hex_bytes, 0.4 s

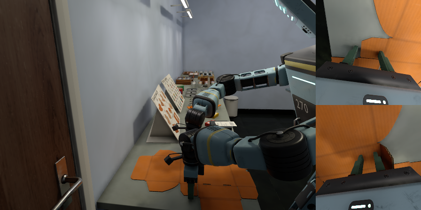R 124 536 959, -17 99 2, 12 0 99, 30. L 107 538 718, 0 100 5, 20 -5 98, 60. Base. Camera 552, -1 27 96, 100 4 0

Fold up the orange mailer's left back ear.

800800800800800800BA082A88B7987AA9C27A9752800800800
